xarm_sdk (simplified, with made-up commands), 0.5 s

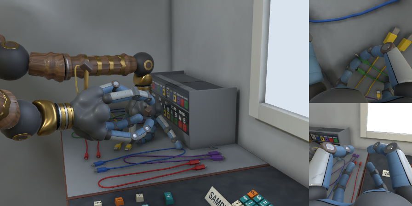R 647 -303 1008, 96 26 -9, 12 -70 -70, 55, tips 0 -37 179, 37 0 179, 0 37 179, -37 0 179. L 734 19 800, 0 0 -100, -79 -62 0, 7, tips 0 13 162, 142 0 160, 0 -13 161, -140 0 163. Base. Camera 460 -1056 1209, 27 93 -23, 96 -29 -3
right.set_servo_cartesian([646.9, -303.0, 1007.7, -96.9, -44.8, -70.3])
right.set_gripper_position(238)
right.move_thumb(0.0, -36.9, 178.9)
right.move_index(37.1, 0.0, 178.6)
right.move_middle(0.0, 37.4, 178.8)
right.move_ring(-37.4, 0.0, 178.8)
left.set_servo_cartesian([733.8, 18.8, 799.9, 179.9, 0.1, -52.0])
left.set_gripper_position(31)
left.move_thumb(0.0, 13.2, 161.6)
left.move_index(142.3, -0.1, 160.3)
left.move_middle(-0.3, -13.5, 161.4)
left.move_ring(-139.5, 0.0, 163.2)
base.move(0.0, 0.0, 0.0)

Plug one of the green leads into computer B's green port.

right.set_servo_cartesian([646.5, -303.1, 1008.3, -96.9, -44.8, -70.3])
right.set_gripper_position(237)
right.move_thumb(0.0, -37.1, 179.0)
right.move_index(37.1, 0.0, 179.4)
right.move_middle(0.0, 36.9, 179.4)
right.move_ring(-36.8, 0.0, 179.4)
left.set_servo_cartesian([732.8, 19.8, 841.3, 179.9, 0.1, -52.0])
left.set_gripper_position(0)
left.move_thumb(0.0, 9.9, 160.4)
left.move_index(130.9, -0.1, 168.9)
left.move_middle(-0.3, -7.4, 158.4)
left.move_ring(-134.1, 0.0, 166.5)
base.move(-0.1, 0.0, 0.0)
